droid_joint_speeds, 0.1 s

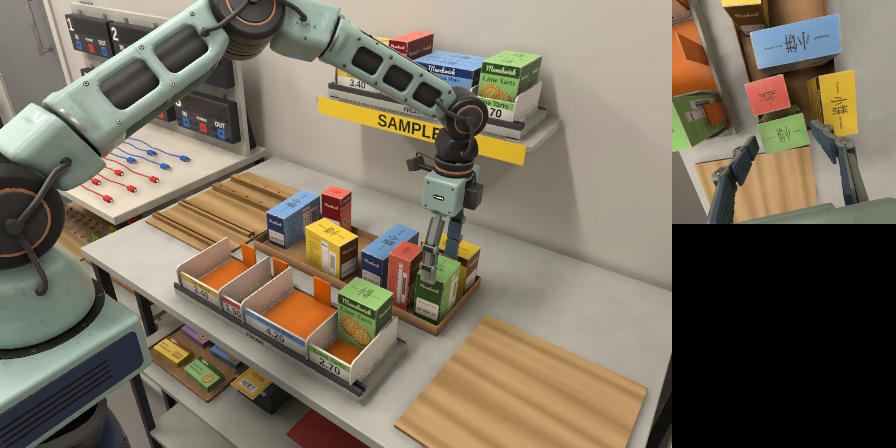R joints 5 62 -36 70 37 60 43, 597 -252 125, 0 0 -100, 100 5 0, 89. Torso joints 436. Base. Camera -111 -559 665, 67 52 -52, 61 -79 -1

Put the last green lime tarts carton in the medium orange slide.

[0.01, 0.09, 0.02, 0.00, 0.05, -0.08, -0.03, 0.35, 0.005, 0.000, 0.000, 0.00]
